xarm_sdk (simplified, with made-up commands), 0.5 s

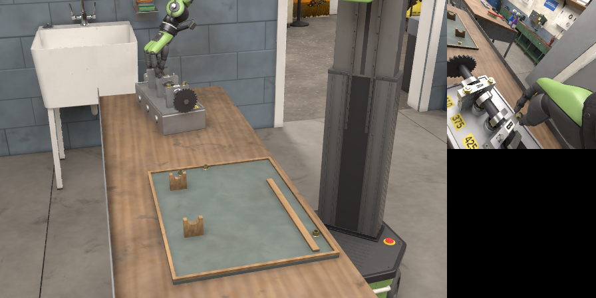R 420 -582 1019, 1 0 -100, 95 -31 1, 0, tips 5 39 125, 25 54 125, 7 44 70, -11 42 62. Base. Camera 1857 468 1562, -79 -44 -43, -48 88 -1
arm.set_servo_cartesian([420.2, -581.9, 1019.0, 179.6, -0.3, 71.7])
arm.set_gripper_position(0)
arm.move_thumb(4.8, 39.2, 124.7)
arm.move_index(25.2, 54.1, 125.0)
arm.move_middle(6.8, 44.3, 69.8)
arm.move_ring(-10.7, 41.7, 62.2)
base.move(0.0, 0.0, 0.0)

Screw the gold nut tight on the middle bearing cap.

arm.set_servo_cartesian([420.5, -581.8, 1018.9, 179.6, -0.3, 71.7])
arm.set_gripper_position(2)
arm.move_thumb(15.3, 44.6, 122.6)
arm.move_index(21.1, 50.1, 123.3)
arm.move_ring(-10.7, 41.7, 62.3)
base.move(-0.1, 0.0, 0.0)
